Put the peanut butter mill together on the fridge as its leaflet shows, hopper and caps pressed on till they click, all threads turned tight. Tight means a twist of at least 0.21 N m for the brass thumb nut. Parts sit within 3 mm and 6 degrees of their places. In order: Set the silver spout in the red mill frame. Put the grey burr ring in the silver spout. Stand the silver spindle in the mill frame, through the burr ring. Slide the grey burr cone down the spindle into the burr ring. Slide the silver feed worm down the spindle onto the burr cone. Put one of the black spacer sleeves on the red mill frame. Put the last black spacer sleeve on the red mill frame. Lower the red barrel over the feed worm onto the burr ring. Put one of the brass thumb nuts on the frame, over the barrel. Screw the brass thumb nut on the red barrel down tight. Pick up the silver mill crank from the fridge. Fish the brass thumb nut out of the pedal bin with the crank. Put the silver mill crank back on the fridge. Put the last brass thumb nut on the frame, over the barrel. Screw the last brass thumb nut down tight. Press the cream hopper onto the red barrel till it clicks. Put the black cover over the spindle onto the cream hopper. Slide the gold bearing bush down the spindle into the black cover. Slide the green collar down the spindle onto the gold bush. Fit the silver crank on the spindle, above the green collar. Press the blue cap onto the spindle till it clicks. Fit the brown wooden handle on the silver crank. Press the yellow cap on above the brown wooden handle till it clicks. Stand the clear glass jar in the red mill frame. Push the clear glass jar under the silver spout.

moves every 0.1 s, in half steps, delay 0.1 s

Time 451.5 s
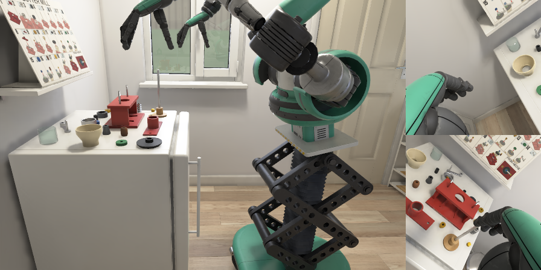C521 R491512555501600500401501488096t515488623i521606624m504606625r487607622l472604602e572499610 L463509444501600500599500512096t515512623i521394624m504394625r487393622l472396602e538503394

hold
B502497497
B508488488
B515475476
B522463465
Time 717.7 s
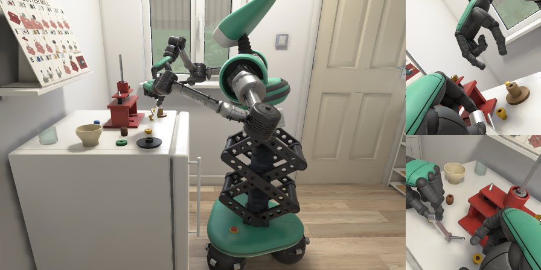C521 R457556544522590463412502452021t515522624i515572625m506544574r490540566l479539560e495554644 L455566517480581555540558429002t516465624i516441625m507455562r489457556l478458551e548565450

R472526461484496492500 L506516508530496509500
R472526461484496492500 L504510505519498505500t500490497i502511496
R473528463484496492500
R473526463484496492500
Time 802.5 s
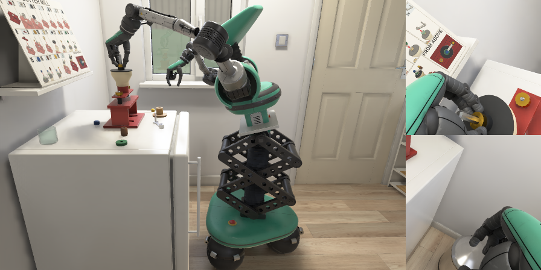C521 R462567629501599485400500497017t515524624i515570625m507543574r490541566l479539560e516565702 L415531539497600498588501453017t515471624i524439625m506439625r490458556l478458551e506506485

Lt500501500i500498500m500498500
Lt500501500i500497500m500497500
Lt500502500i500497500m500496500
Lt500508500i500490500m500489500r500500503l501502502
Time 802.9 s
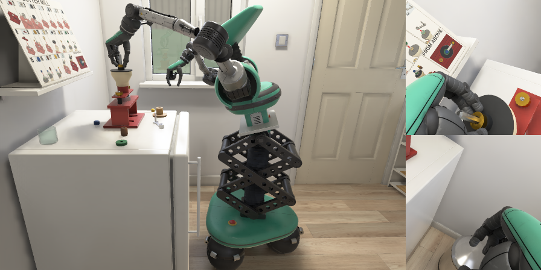C521 R462567629501599485400500497017t515524624i515570625m507543574r490541566l479539560e516565702 L415531539498600498588501453022t515473624i524436625m506436625r490458556l478458551e506506485

L500496500t500514500i500486500m500485500r500501504l501503503
L499482498t500515500i500484500m500484500r500502508l500502505
L498468497t500510500l500501504
L488472484
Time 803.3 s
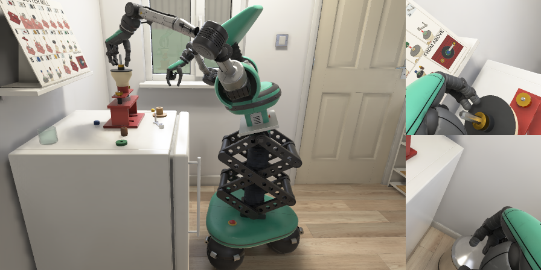C521 R462567629501599485400500497017t515524624i515570625m507543574r490541566l479539560e516565702 L415528539498600498588501453053t515488624i524419625m506419625r490460563l478461556e506505486

L478490469r500500502l501500502
L462512446r500500502
L453526428l501500502
L453538415502498499500l500500502
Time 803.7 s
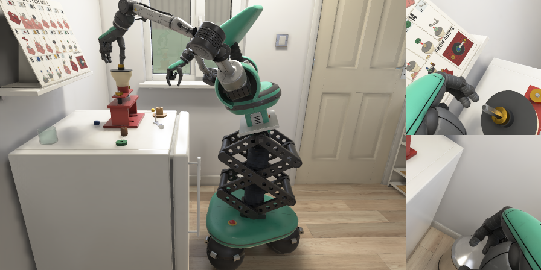C521 R462567629501599485400500497017t515524624i515570625m507543574r490541566l479539560e516565702 L408529529498600498588501453056t515489624i524418625m506418625r490460566l479461558e503507486

L458548411
L471556408
L483562411500500500500
L500568413
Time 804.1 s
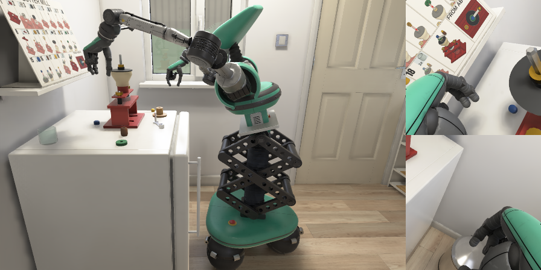C521 R462567629501599485400500497017t515524624i515570625m507543574r490541566l479539560e516565702 L401540511499600499589501454056t515489624i524418625m506418625r490460566l479461559e501514481

L515572416
L534574424500500500500
L548574431
L558574438502500499500
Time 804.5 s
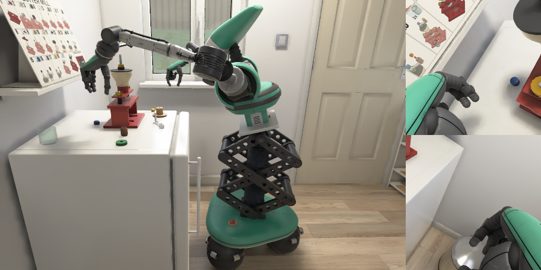C521 R462567629501599485400500497017t515524624i515570625m507543574r490541566l479539560e516565702 L407555496499600499589501454056t515489624i524418625m506418625r490460566l479461559e509526470

L564572442
L566572445
L566572445500500497500
L561572442
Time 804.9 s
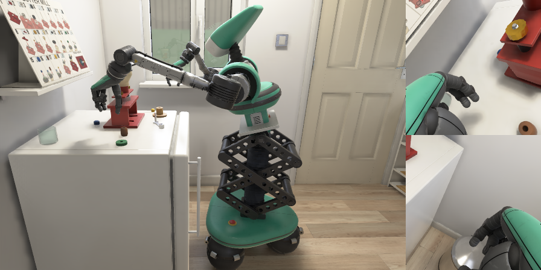C521 R462567629501599485400500497017t515524624i515570625m507543574r490541566l479539560e516565702 L421571483499600500589501454056t515489624i524418625m506418625r490460566l479461559e519551462

L554568436
L541560439
L527548448
L514528466
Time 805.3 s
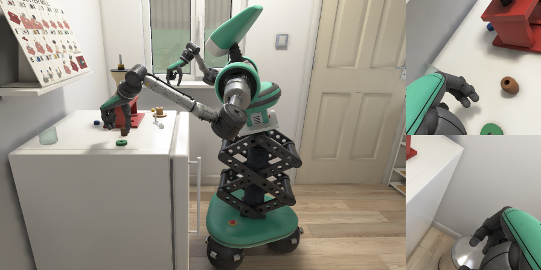C521 R462567629501599485400500497017t515524624i515570625m507543574r490541566l479539560e516565702 L428582473499600500589501454056t515489624i524418625m506418625r490460566l479461559e523570464

hold
hold
hold
hold
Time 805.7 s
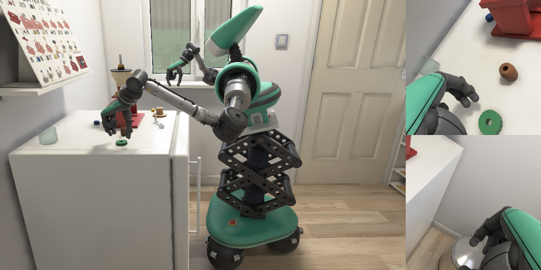C521 R462567629501599485400500497017t515524624i515570625m507543574r490541566l479539560e516565702 L429583471500600500589500454056t515489624i524418625m506418625r490460566l479461559e524571464

L500514503t500498500i499501500
L502528506t500493500i499503500m500502500r500500499l500500499
L502538506t500498500i500501500m500500501r500499500l501500500
L502534503t500495500i500503500m500503500r500500499
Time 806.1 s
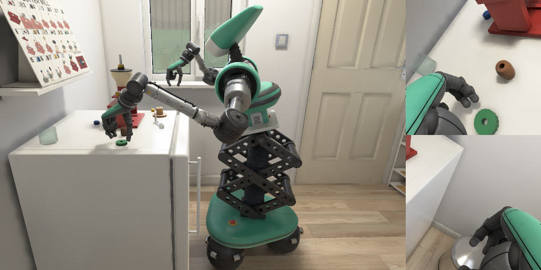C521 R462567629501599485400500497017t515524624i515570625m507543574r490541566l479539560e516565702 L429588472500600500589500454051t515485624i523420625m506419625r490460566l479461559e525574465

L500522500t500501500i500501500m500501500r500500501l500500501
L500508500
L500502500
Lt499502500
hold
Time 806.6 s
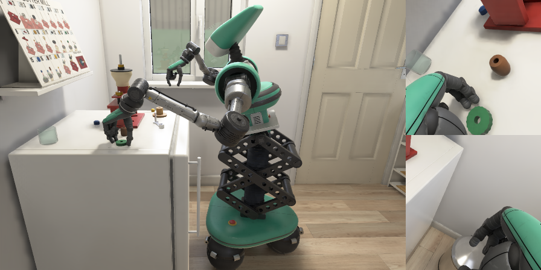C521 R462567629501599485400500497017t515524624i515570625m507543574r490541566l479539560e516565702 L429590472500600500589500454050t515485624i523421625m506420625r490460566l478461560e525575465

Lt499496500i500505500m500505500
hold
hold
Lt500496500i500505500m500504500
Lt500496500m500504500
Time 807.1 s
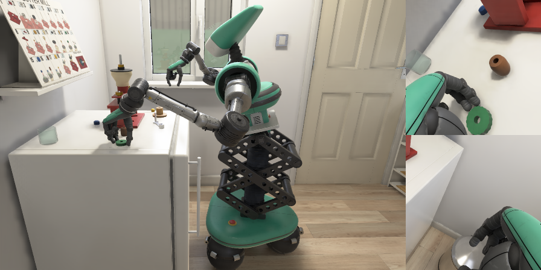C521 R462567629501599485400500497017t515524624i515570625m507543574r490541566l479539560e516565702 L429590472500600500589500454043t515483624i523426625m506425625r490460566l478461560e525575465

Li500504500m500504500
Lt500495500i500504500m500504500
Lt500495500i500504500m500504500
Lt500495500i500504500m500504500
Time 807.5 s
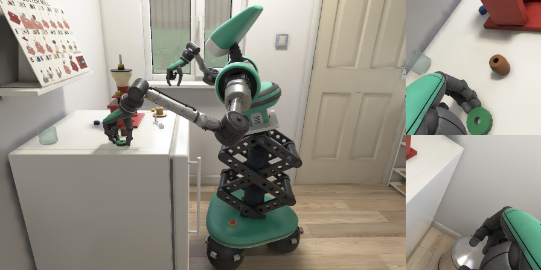C521 R462567629501599485400500497017t515524624i515570625m507543574r490541566l479539560e516565702 L429590472500600499589500454036t515481625i523431625m506430625r490460566l478461560e525575465

Lt500498500i501500500m500504500
Lt500499500i500499500m500504500
Lt500495500i500502500m500501500r500500499
Lt501489498i499505499m500502499r500500498l501500498
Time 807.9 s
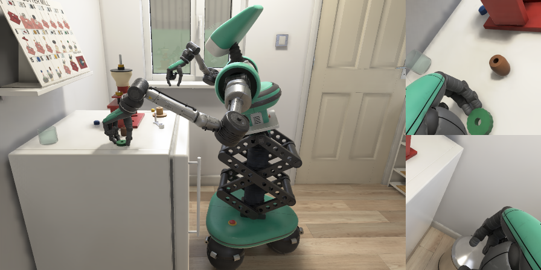C521 R462567629501599485400500497017t515524624i515570625m507543574r490541566l479539560e516565702 L429590472500600499589500454035t515482625i524431625m506433625r490460566l478461560e525575465

Lt501483497i499507499m500504498r500500497
L498490501t501483496i499507498m500506497r500500497l501499497
L500468503t501484497i499508498m500507498r500500497
L498438514501502502500t501487497i499508498m500506498r500500497l501500497
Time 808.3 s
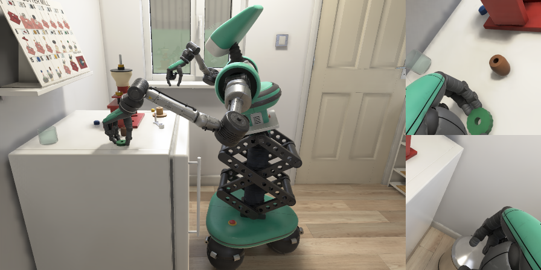C521 R462567629501599485400500497017t515524624i515570625m507543574r490541566l479539560e516565702 L429589472500600500589500454031t515479624i524432625m506433625r490460563l479461557e525574465

L500414533500504500500t500490499i499507499m500505499r500500497l500500498e486446488
L499402550500506500500t500490498r500500497l500500498
L500396558500506500500r500500497l500500498
L500398561500506500500t501488498l500499498
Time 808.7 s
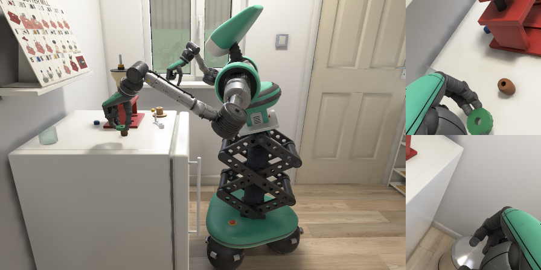C521 R462567629501599485400500497017t515524624i515570625m507543574r490541566l479539560e516565702 L429572479500600500587500451032t515479625i524432626m506433625r490460560l479460554e521562463

L499396562500506500500i499506498r500499497l500499498
L497398564502506499500t501487498m500505498l500499498
L498396565502506499500t501485497i499507498m500506498
L497400567t501484497i499508498m500507498r499499499l500499499
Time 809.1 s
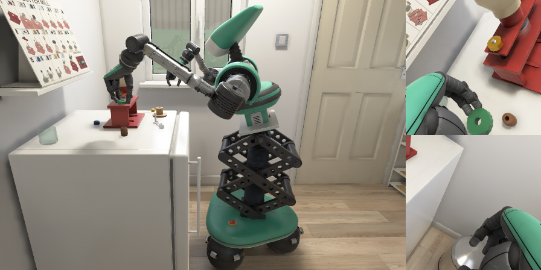C521 R462567629501599485400500497017t515524624i515570625m507543574r490541566l479539560e516565702 L428549493501600499585499447032t515479624i524432625m506433625r491459557l478459552e518542463

L492400567501504502500e484402528
L488404571501506502500r499498499e477408536
L483408575501506502500t501486497m500506498
L476414583500506500500t501485497m500507497
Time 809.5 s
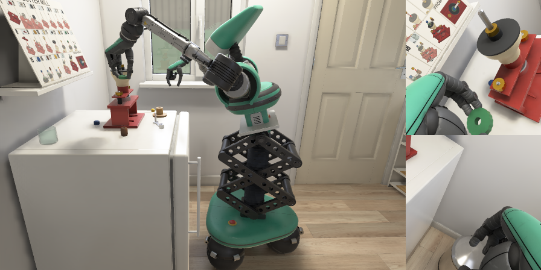C521 R462567629501599485400500497017t515524624i515570625m507543574r490541566l479539560e516565702 L426532506501600500583499445031t515479624i524432625m506433625r490458556l478458551e514522470

L469426586500506500500
L459440594500506500500
L452452597501506502500
L449466594
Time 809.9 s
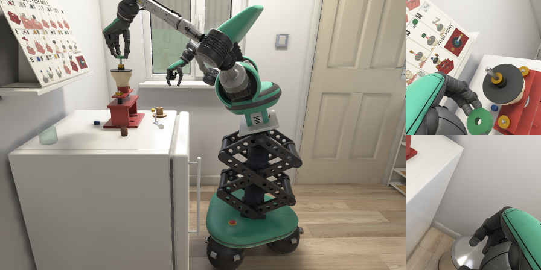C521 R462567629501599486400500497017t515524624i515570625m507543574r490541566l479539560e516565702 L420518524501600499581499441031t515479624i524432625m506433625r490457556l478458551e505507484

L452478581501504502500
L466486557
L484494528
Lt501487497i499507498m500505498
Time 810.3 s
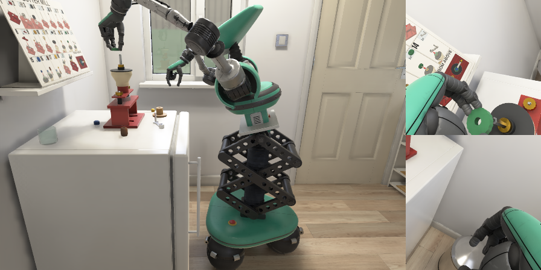C521 R462567629501599485400500497017t515524624i515570625m507543574r490541566l479539560e516565702 L411514539501600499579499439031t515479625i524432625m506433625r490457556l478458551e498502495

Lt501489498i499506499m500504499
hold
L503500500
L515510503
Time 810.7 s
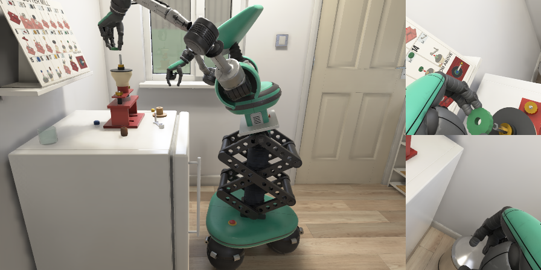C521 R462567629501599485400500497017t515524624i515570625m507543574r490541566l479539560e516565702 L411514539500600500579500439032t515479624i524432626m506433625r490457556l478458551e499502494

L529520505503500500500
L525518503
L510510500
L497508500
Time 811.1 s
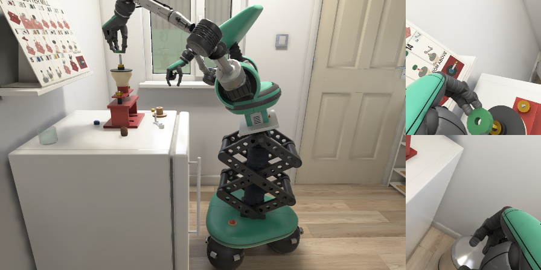C521 R462567629501599485400500497017t515524624i515570625m507543574r490541566l479539560e516565702 L415517539500600501579501439032t515479624i524432626m506433625r490457556l478458551e502504490

L493510501
L497510500
L500510500
L502524499
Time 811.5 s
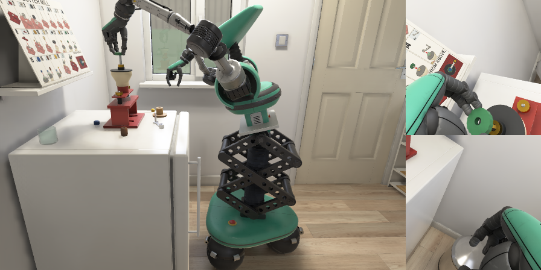C521 R462567629501599485400500497017t515524624i515570625m507543574r490541566l479539560e516565702 L414519539500600501579501439032t515479624i524432626m506433625r490457556l478458551e502505489

L503540500
L502546499
L502538499
L502522499
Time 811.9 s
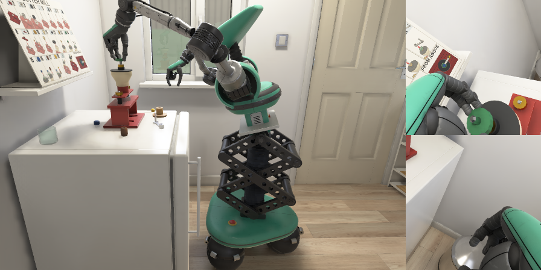C521 R462567629501599485400500497017t515524624i515570625m507543574r490541566l479539560e516565702 L415527539500600501579500439032t515479624i524432626m506433625r490457556l478458551e502508486

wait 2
Lt501487498i499508498m500506498
Lt501485497m500507497
Lt501493499i500504499m500503499
L500500500500502500500t500501500i500499500m500500501
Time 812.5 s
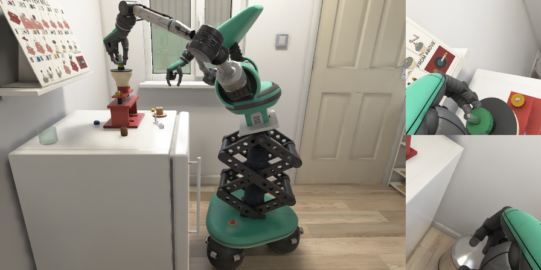C521 R462567629501599485400500497017t515524624i515570625m507543574r490541566l479539560e516565702 L415528539500600501579501439032t515479624i524432626m506433625r490457556l478458551e503508485

Lm500499500
Lt500502500i500498500m500498500
Lt500502500i500498500m500497500
Lt500503500i500497500m500497500
Lt500507500i500490500m500490500r500500503l501502502
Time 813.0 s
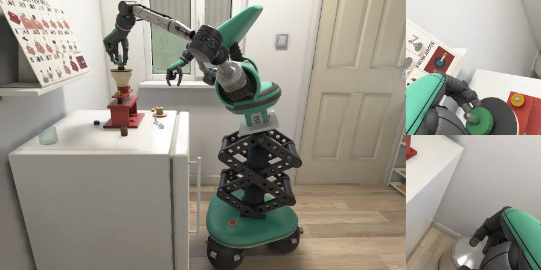C521 R462567629501599485400500497017t515524624i515570625m507543574r490541566l479539560e516565702 L415528539500600501579501438038t515482625i524429626m506429625r490457556l478458551e503508485

Lt500505500r500501504l501503503
L502486499500498500500t500502500i500494500r500502507l500502505
L502464499502498499500l500501504
L501442492502498499500r500499504
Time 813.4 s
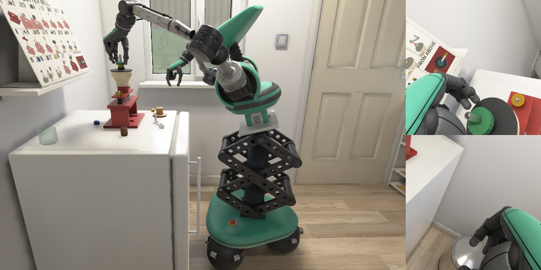C521 R462567629501599485400500497017t515524624i515570625m507543574r490541566l479539560e516565702 L415526539500600502579501439051t515486625i524421626m506421625r490459562l478461556e502507486

L498432478503496498500r500500502l501500502
L498446458503494498500r500500502l501500502
L496472440503494498500r500501502
L497506423503494498500l500500502
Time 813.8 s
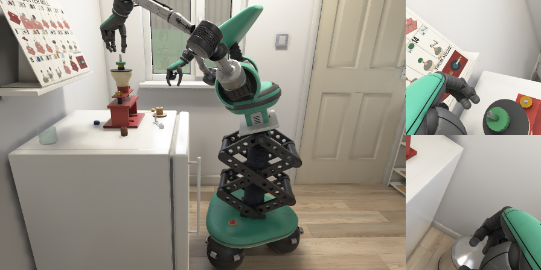C521 R462567629501599485400500497017t515524624i515570625m507543574r490541566l479539560e516565702 L414515532502600504581501442050t515486625i524421626m506421625r490459565l479461558e502505488

L499534412505492496500
L503558408505492496500
L508572414505492496500
L514580425505492496500
